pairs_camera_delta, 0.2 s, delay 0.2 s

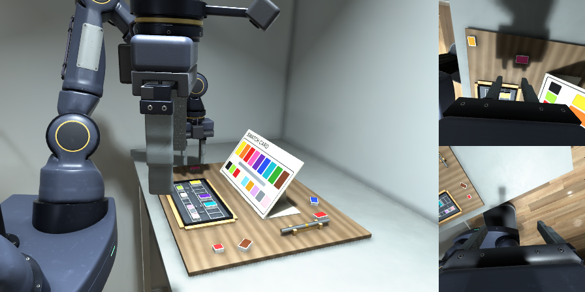R -52 12 338, -4 95 31, 1 31 -95, 110. L -79 41 954, -4 95 30, 92 -8 38, 41. Base. Camera 406, 4 -95 -31

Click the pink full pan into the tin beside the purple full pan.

R: position x=+0 y=+0 z=+0 | L: position x=+4 y=-2 z=+49 rotation rx=+0.7 ry=-0.4 rz=-0.2 | base forward=+0 left=+0 turn_left=+0.0
